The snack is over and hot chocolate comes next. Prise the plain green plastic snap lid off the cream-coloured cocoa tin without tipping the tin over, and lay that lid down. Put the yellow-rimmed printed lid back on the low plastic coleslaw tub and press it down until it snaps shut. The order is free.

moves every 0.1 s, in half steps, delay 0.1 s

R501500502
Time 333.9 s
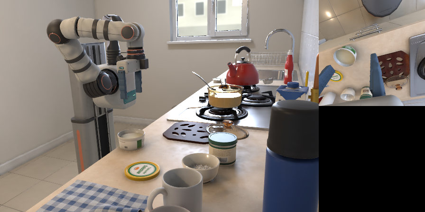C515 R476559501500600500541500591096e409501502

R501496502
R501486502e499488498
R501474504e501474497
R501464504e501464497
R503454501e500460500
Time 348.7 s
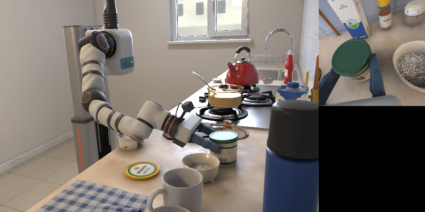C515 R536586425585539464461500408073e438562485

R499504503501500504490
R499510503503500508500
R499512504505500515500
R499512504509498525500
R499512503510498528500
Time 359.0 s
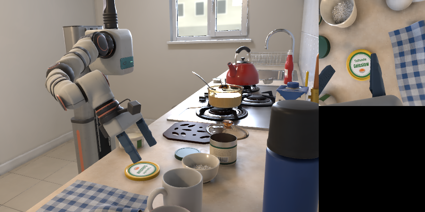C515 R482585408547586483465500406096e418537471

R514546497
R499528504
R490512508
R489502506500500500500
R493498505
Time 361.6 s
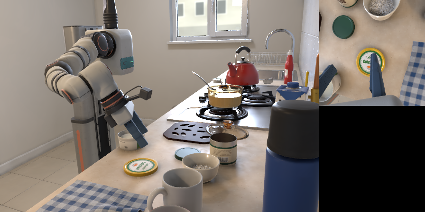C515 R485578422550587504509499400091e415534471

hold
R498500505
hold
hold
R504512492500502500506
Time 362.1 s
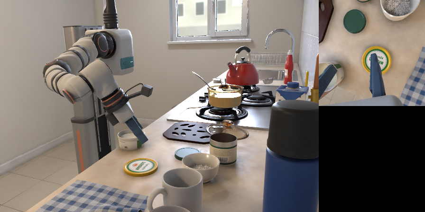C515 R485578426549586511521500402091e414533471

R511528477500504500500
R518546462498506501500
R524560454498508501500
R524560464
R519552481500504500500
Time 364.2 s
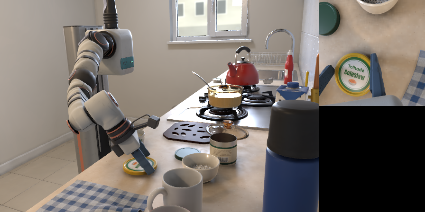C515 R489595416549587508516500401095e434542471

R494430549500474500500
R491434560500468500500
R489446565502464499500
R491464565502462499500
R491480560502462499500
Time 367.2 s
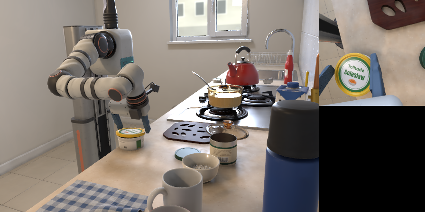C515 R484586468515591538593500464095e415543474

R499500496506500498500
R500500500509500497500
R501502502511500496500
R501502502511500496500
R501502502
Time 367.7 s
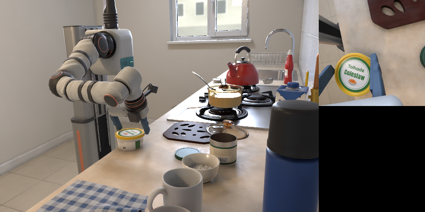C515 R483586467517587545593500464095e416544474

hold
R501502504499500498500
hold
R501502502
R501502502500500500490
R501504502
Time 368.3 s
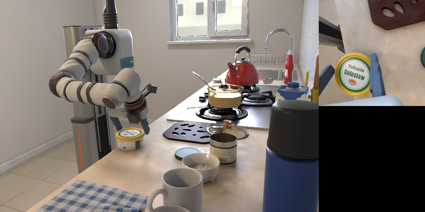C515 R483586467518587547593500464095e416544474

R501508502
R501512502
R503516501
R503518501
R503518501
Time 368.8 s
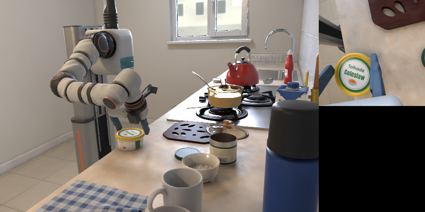C515 R483587468517587547593501464095e417545474

hold
hold
R501508502497500499510
R501498504
R504492511
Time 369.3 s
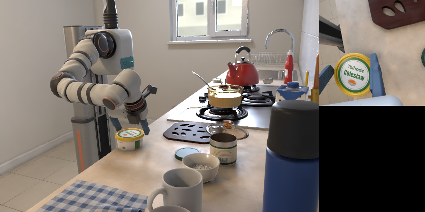C515 R483587467517587547593500464096e417545474

R505486515
R504476511500500500500
R501462502
R497442491
R492428482
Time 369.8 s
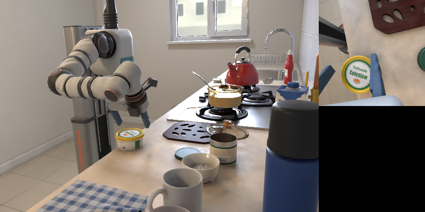C515 R484580469518587547593500464096e416542473

R492438484
R495456487
R498478494
R500494500
hold
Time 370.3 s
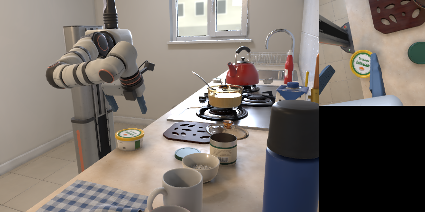C515 R482568465518587547593500464096e416535471

hold
hold
hold
hold
hold
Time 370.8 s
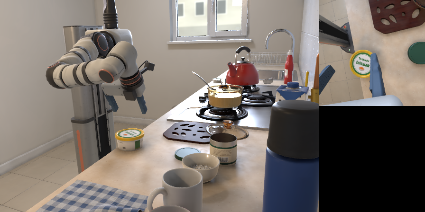C515 R482568465518586547593500464096e416535471

hold
hold
hold
hold
hold
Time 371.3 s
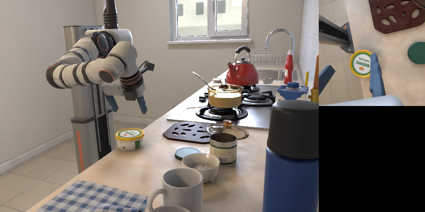C515 R482568465518586547593500464096e416535471

done
